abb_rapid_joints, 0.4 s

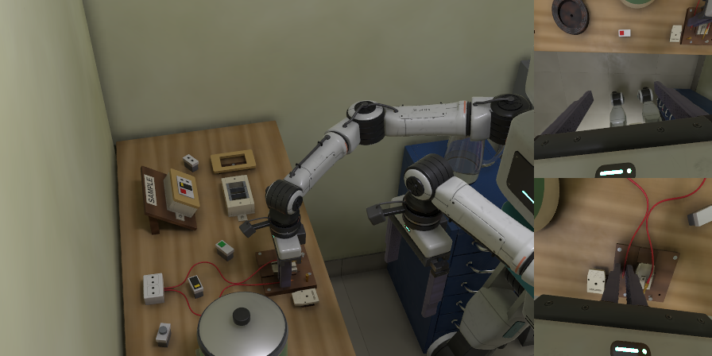R joints 81 34 -84 67 82 -88 43, 578 -250 30, 0 0 -100, -17 -99 0, 12. L joints 116 15 -92 84 -65 97 -110, 440 30 269, 0 0 -100, 0 -100 0, 128. Torso joints 321. Camera 957 712 1259, -25 -70 -66, -94 35 -2
T_ROB_R: MoveAbsJ [80.7,33.7,-84.1,67.1,82.4,-87.6,43.0], vmax, fine, tool0;
T_ROB_R: g_MoveTo 11.9;
T_ROB_L: MoveAbsJ [116.4,15.2,-91.8,84.3,-65.1,97.5,-109.7], vmax, fine, tool0;
T_ROB_L: g_MoveTo 128.0;
Set_torso [321.4];

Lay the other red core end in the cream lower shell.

T_ROB_R: MoveAbsJ [80.1,33.7,-84.1,66.9,82.2,-87.0,42.8], vmax, fine, tool0;
